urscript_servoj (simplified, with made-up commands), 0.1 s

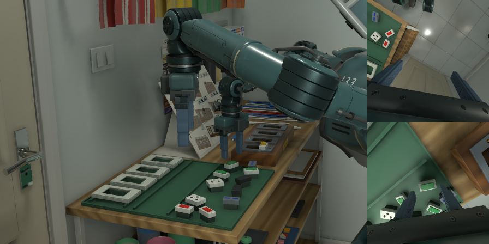R joints 114 77 -126 118 -91 77 82, 372 -358 892, 0 0 -100, -69 -73 0, 56. L joints 116 42 -92 92 -70 104 -128, 462 207 1122, 0 0 -100, 0 100 0, 110. Torso joints 368. Base. Camera 373 1166 1396, 9 -96 -26, -100 -9 -3
right: servoj([1.9919, 1.3431, -2.1906, 2.0530, -1.5796, 1.3445, 1.4380])
right: rq_move(126)
left: servoj([2.0270, 0.7371, -1.6130, 1.6038, -1.2183, 1.8203, -2.2370])
left: rq_move(0)
set_torso([0.368])
set_base([0.000, 0.000, 0.0000])

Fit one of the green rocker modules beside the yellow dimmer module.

right: servoj([1.9603, 1.3343, -2.1984, 2.0355, -1.5874, 1.3110, 1.4300])
set_base([0.000, 0.000, -0.0001])
